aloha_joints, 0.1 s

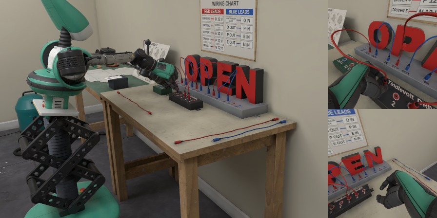R joints 66 114 -52 135 65 -38 107, 488 -361 202, 51 49 -71, 69 -72 0, 6, tips 15 32 125, 16 61 125, 6 43 74, -10 40 66, -22 40 59. L joints 96 6 -97 80 30 -78 149, 651 -100 68, 51 -45 -74, -66 -75 -1, 1, tips 16 -36 125, 17 -58 126, 7 -45 63, -10 -43 56, -22 -42 51. Torso joints 178. Base. Camera -259 -1800 578, 41 86 -31, 89 -45 -6
[1.674, 0.101, -1.699, 1.397, 0.523, -1.363, 2.600, 0.01, 0.016, -0.036, 0.125, 0.017, -0.058, 0.126, 0.007, -0.045, 0.063, -0.010, -0.043, 0.056, -0.022, -0.042, 0.051, 1.151, 1.997, -0.902, 2.352, 1.134, -0.662, 1.871, 0.06, 0.015, 0.032, 0.125, 0.016, 0.061, 0.125, 0.006, 0.043, 0.074, -0.010, 0.040, 0.066, -0.022, 0.040, 0.059, 0.178, 0.000, 0.000, 0.000]

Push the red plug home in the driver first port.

[1.666, 0.101, -1.703, 1.396, 0.514, -1.360, 2.605, 0.00, 0.019, -0.051, 0.120, 0.019, -0.042, 0.120, 0.007, -0.045, 0.063, -0.010, -0.043, 0.056, -0.021, -0.042, 0.051, 1.151, 1.997, -0.902, 2.352, 1.133, -0.662, 1.871, 0.06, 0.015, 0.032, 0.124, 0.015, 0.062, 0.125, 0.006, 0.043, 0.075, -0.010, 0.040, 0.065, -0.022, 0.040, 0.059, 0.178, 0.000, 0.000, 0.000]
